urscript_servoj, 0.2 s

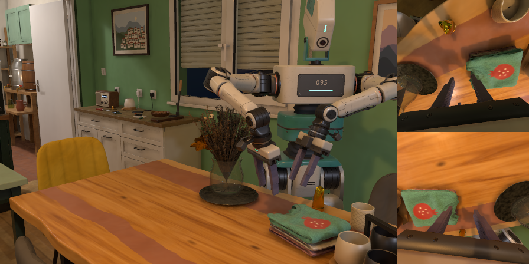R joints 101 48 -122 78 -60 74 -91, 485 -300 913, -18 22 -96, -92 -37 9, 65. L joints 93 -4 -108 80 -84 51 16, 429 -177 916, 6 -36 -93, 93 37 -9, 51. Torso joints 407. Base. Camera 1641 -613 1342, -98 6 -20, 6 100 0
servoj([1.7674, 0.8331, -2.1280, 1.3575, -1.0517, 1.2881, -1.5888]) # right
rq_move(126) # right
servoj([1.6290, -0.0775, -1.8846, 1.3909, -1.4656, 0.8955, 0.2710]) # left
rq_move(153) # left
set_torso([0.407])
set_base([0.000, 0.000, 0.0000])

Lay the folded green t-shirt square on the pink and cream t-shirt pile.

servoj([1.8713, 0.8892, -2.1204, 1.4474, -1.0480, 1.2603, -1.5713]) # right
rq_move(92) # right
servoj([1.7509, -0.0680, -1.8719, 1.4651, -1.4954, 0.9479, 0.3416]) # left
rq_move(101) # left
set_torso([0.406])
set_base([0.000, 0.000, 0.0001])
